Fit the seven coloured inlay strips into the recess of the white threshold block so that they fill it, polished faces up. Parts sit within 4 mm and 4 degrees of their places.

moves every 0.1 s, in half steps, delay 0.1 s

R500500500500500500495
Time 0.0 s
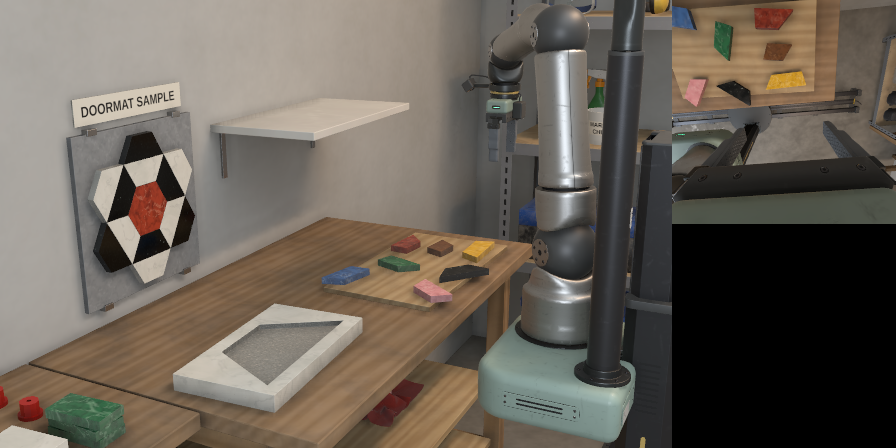C516 R593594718500600500548500588110e598521628

R496504495500498500500
R490512490500494500486
R480528480500484500500
R470546468500476500485
R461560456500470500500
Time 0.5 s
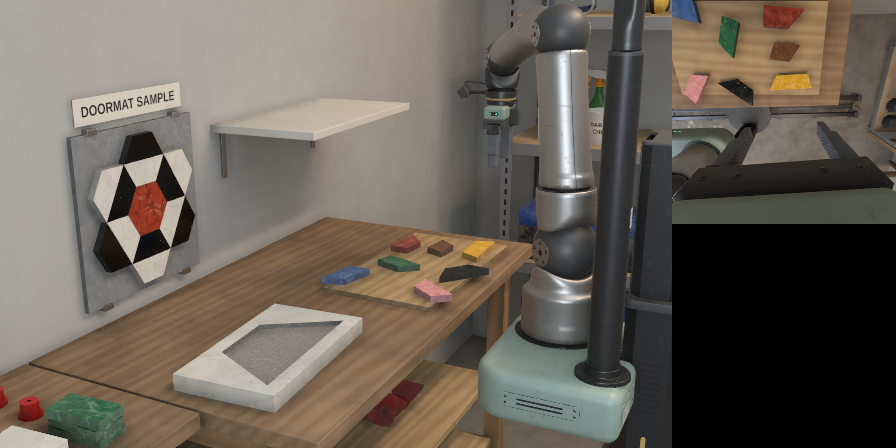C516 R590598714500600500541500591079e599521627

R454570450500464500488
R451576447500460500500
R451578447500460500497
R454582450500462500500
R455584451500462500500
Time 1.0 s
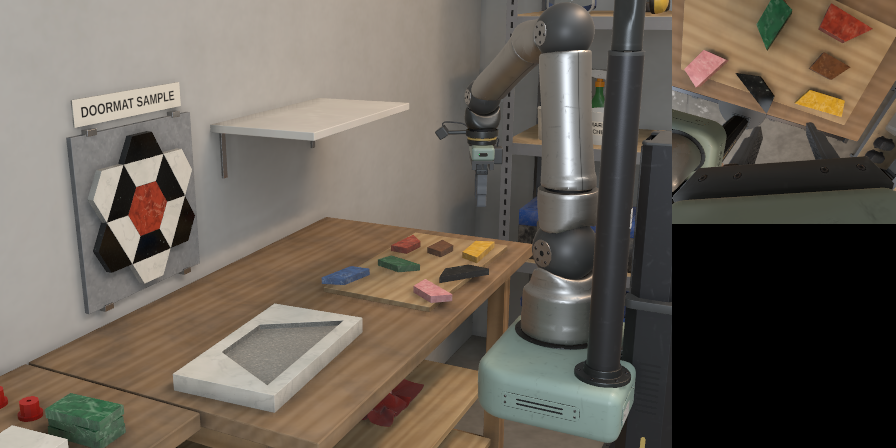C516 R577618701500600500507500600062e599520622

R460582455500460500500
R464580460498460501500
R471574469498464501500
R479562479501468502500
R487546487501476502500
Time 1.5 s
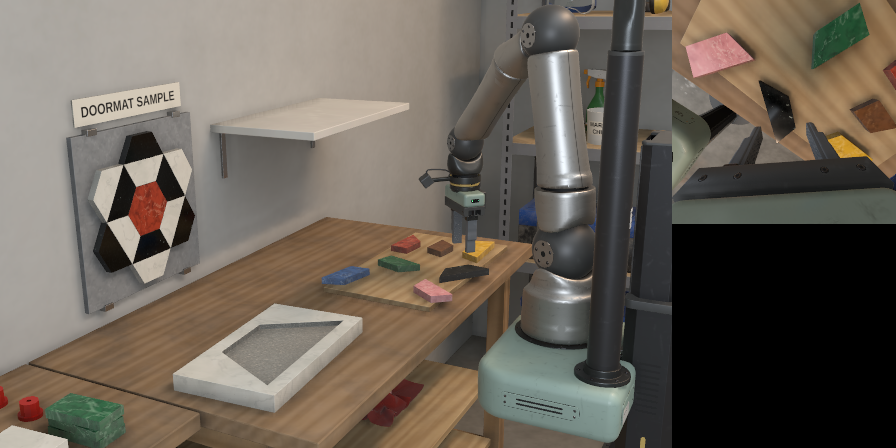C516 R567640690500600500471500596062e594521627

R496530495500484500500
R499516498500492500500
hold
hold
R500500500
R500504500
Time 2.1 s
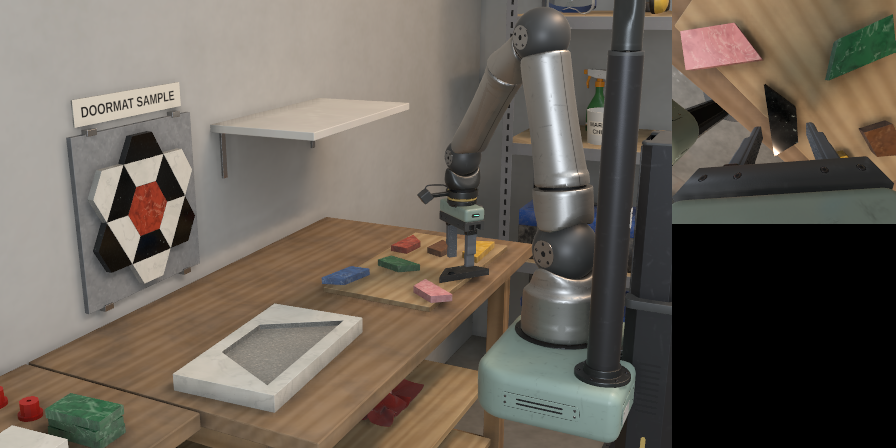C516 R566646689500600500461500592062e591522631

R500512500
R502520499
R502522499
R500518500
R500512500
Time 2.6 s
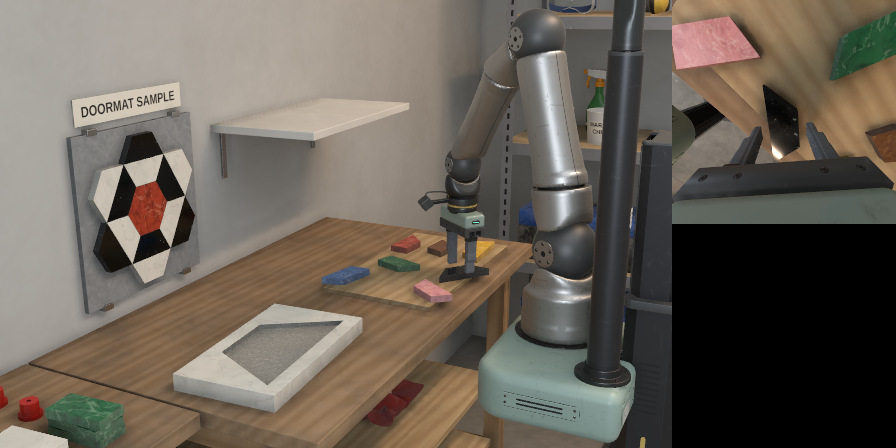C516 R566650689500600500461500592062e590523634

R500506500
hold
R500500500
R500500500500500500460
R500500500500500500460
R500500500500500500460
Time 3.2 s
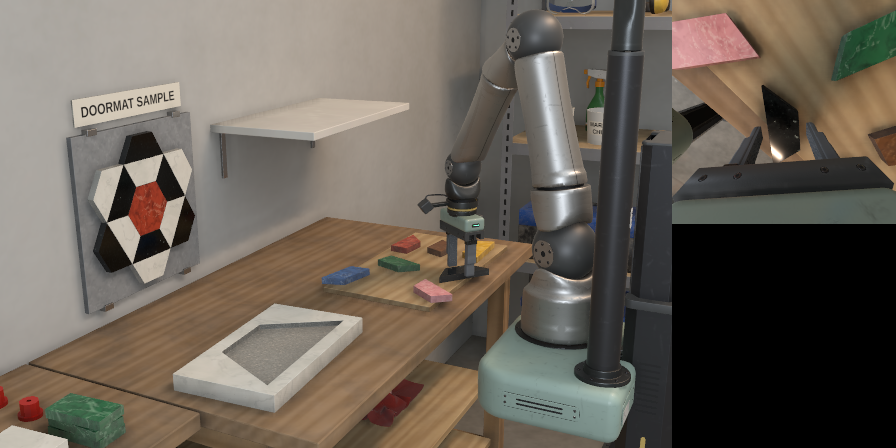C516 R566651689500600500461500592051e589523635

R500500500500500500490
R500500500500500500490
R500500500500500500490
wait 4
R498488497
R493472490
R474458472500498500500
R454450450
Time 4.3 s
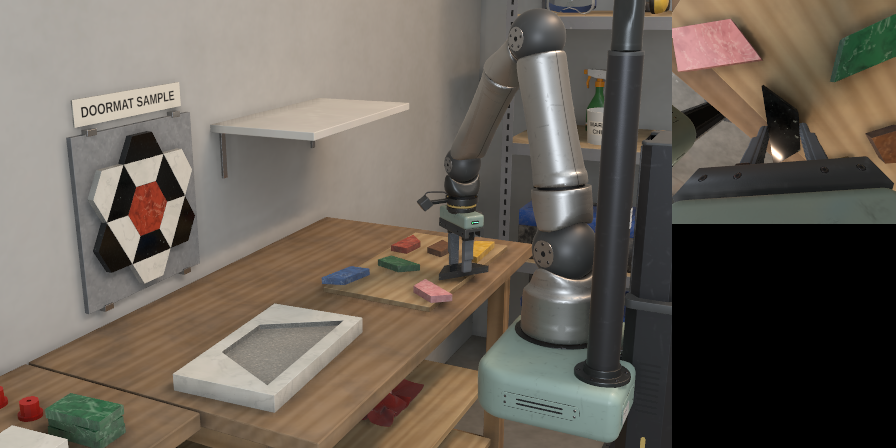C516 R566649688500600500461500592044e590522632

R435454429500494500500
R423462416500488500500
R416472411498482501500
R415478409498478501500
R414484407498476501500
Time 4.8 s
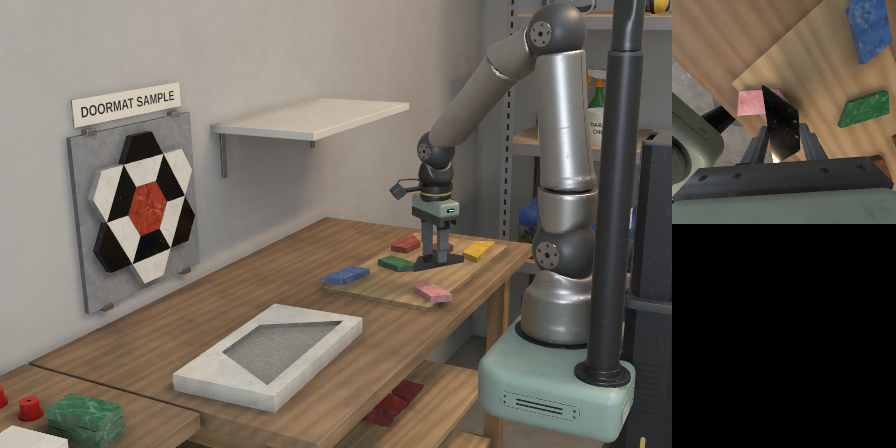C516 R548638668500600501453500588044e595520619

R413490406500474500500
R413494406500474500500
R413496406497474500500
R413500406498474501500
R413504406498474501500
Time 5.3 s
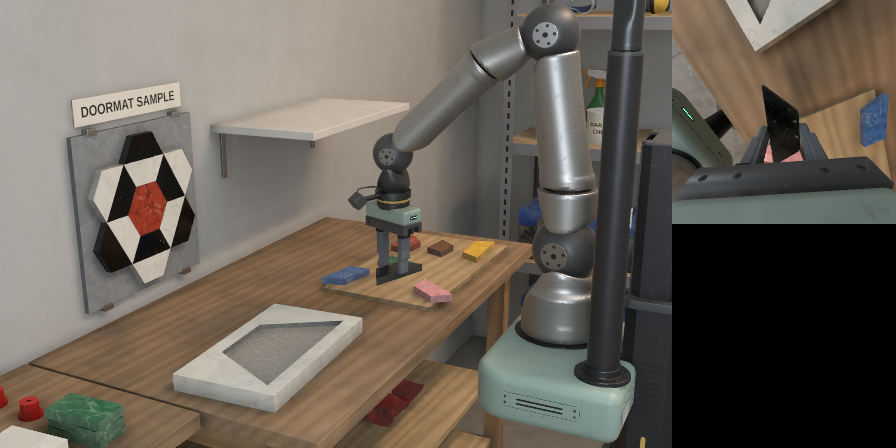C516 R524635643501600500434500575044e590520617

R413506406498474501500
R412510409498474501500
R416514411498476501500
R423520416500476500500
R438524432500478500500
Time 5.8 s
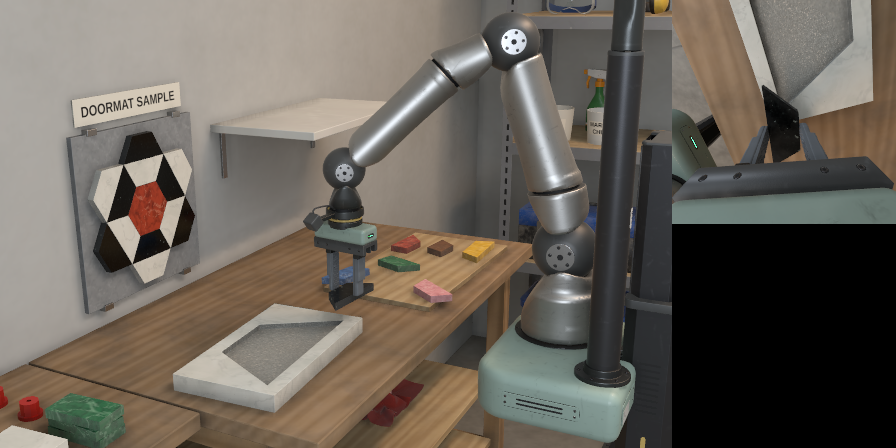C516 R501637617500600500418500557044e573524620

R454526450498480501500
R471524472498486501500
R485520487500492500500
R495510496500496500500
hold
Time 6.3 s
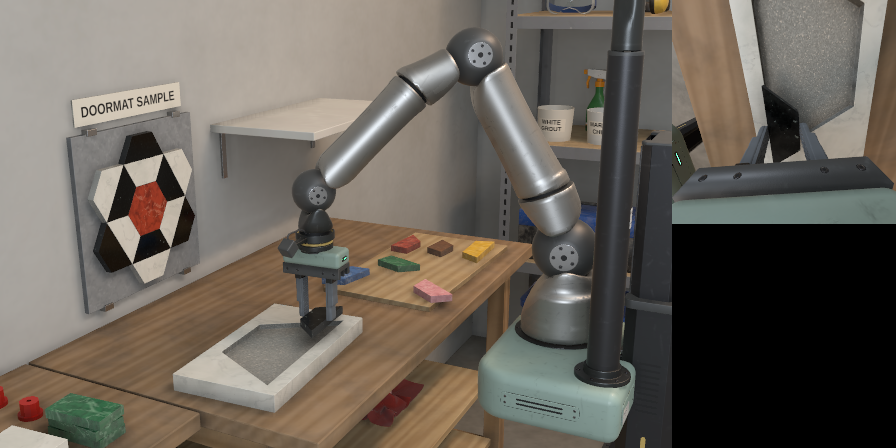C516 R489644605501600500410501543044e559530620

hold
hold
hold
R502502499
R502506499
R500510500
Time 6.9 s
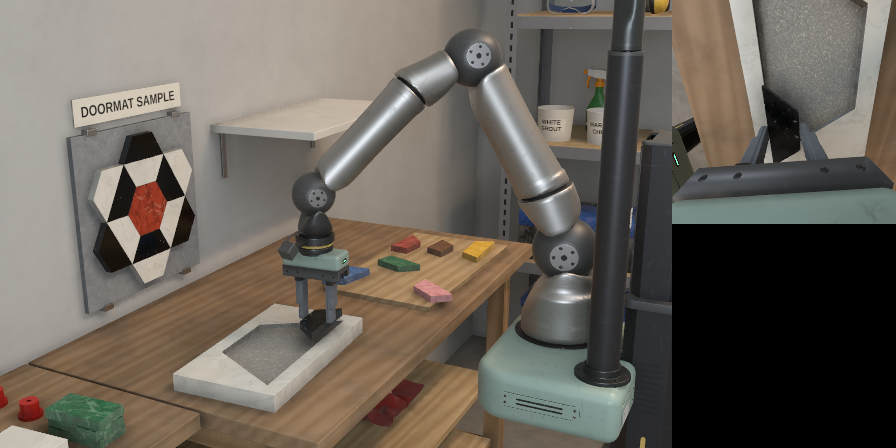C516 R490645605500600500409500542044e559530620

R500510500
R500510500
R500510500
R501510502
R503508500
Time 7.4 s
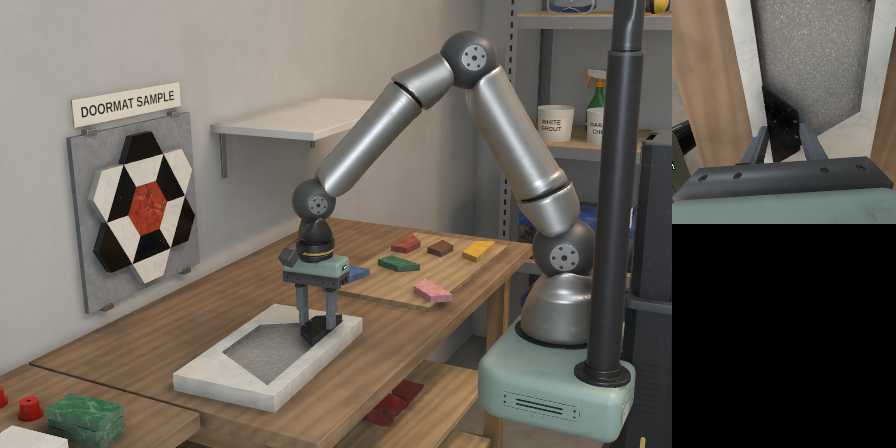C516 R490648605500600500409500542044e557531621

R504506502
R502506503
R501504502500500500500
R502502499500500500518
hold
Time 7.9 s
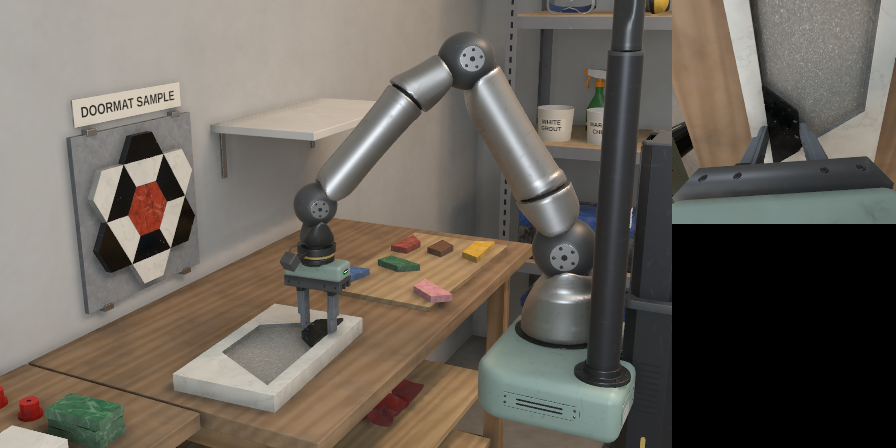C516 R490649606500600500410500543044e557531621

hold
hold
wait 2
R502490506
R505478516
R515468539
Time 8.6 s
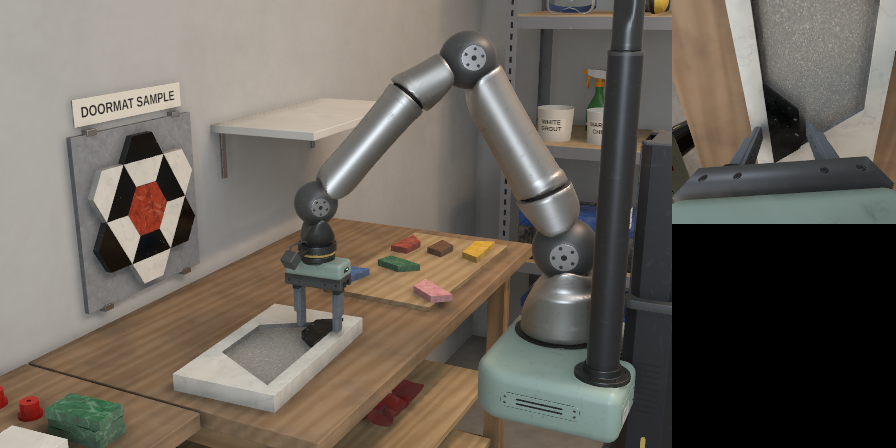C516 R491648606500600500410500543062e557531621

R523464563
R531466587500502500500
R538472602
R543478608500504500500
R543482608
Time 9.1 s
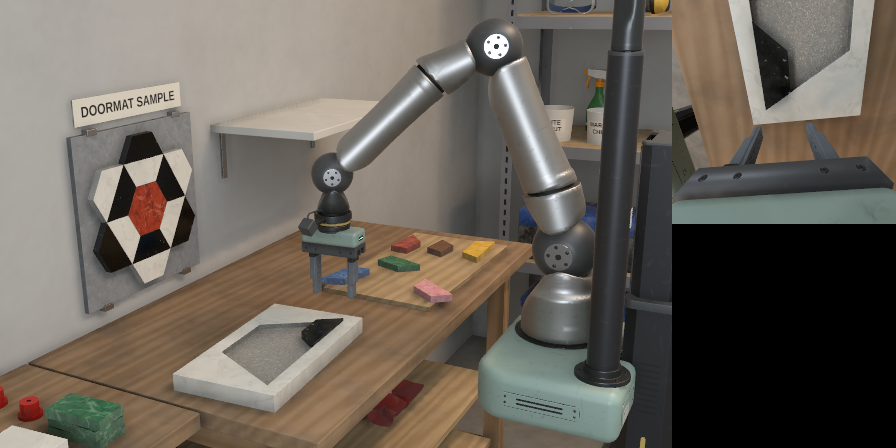C516 R498639628500600500410500544062e569526624

R540486608502504499500
R540490611502506499500
R541492610
R541494610500504500500
R541494610500504500500
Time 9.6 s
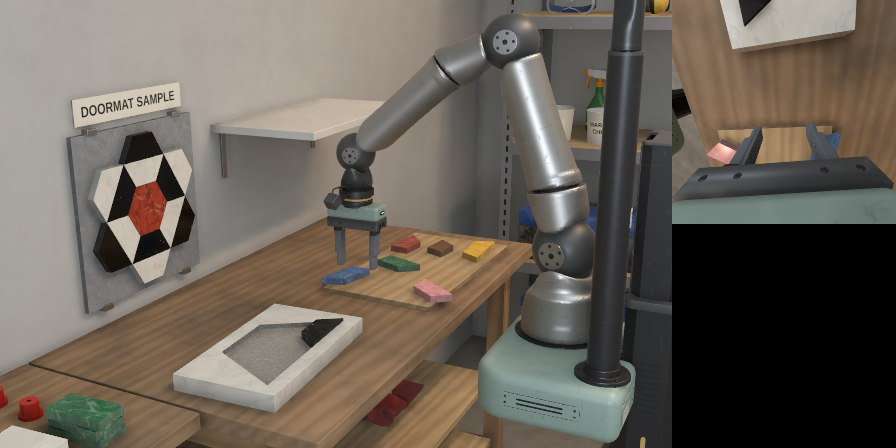C516 R510636658500600500412500547062e577524629

R542498611500504500500
R541500610502504499500
R541500610502506499500
R541500610
R542504611501504502500
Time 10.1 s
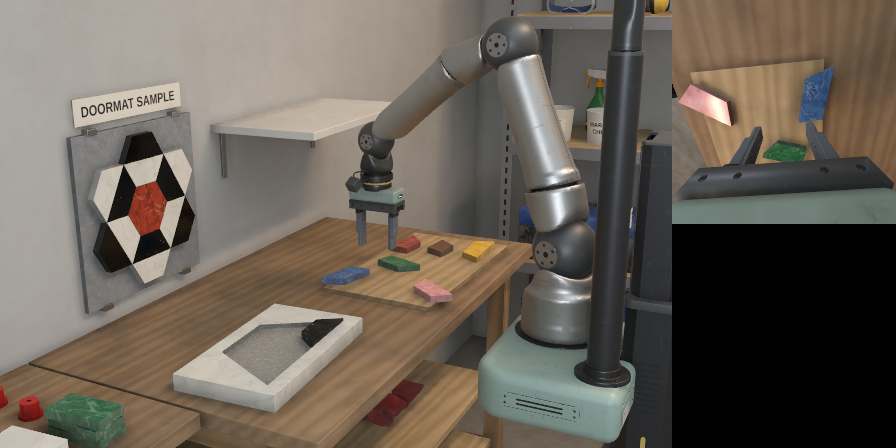C516 R522636688500600500414501551062e579526638

R540506611501504502500
R541508610500504500500
R540510608502504499500
R540514608502506499500
R539516604
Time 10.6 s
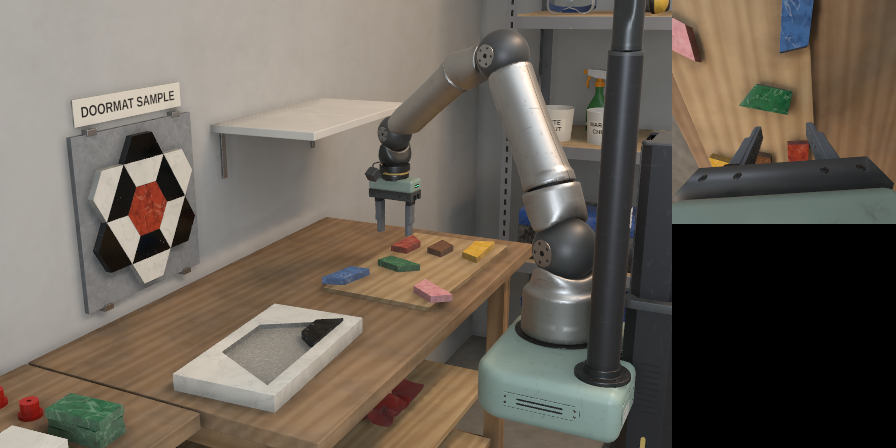C516 R533638718500600500416500554062e579532653

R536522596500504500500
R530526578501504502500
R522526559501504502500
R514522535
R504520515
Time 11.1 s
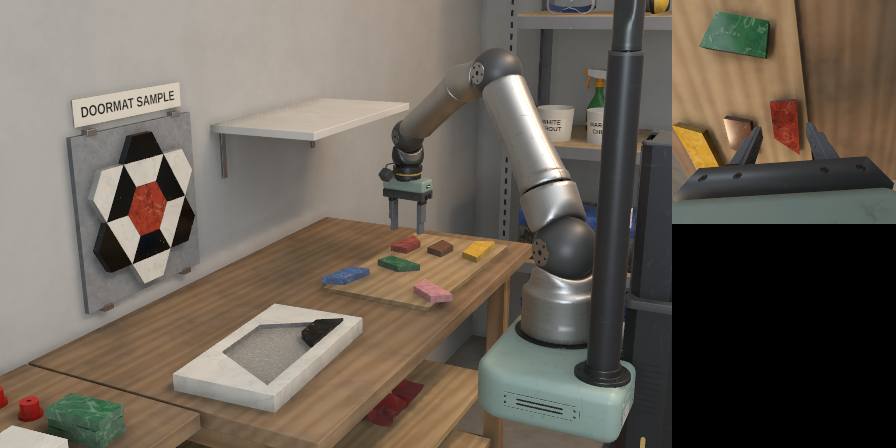C516 R541644740500600499418500558062e579542669

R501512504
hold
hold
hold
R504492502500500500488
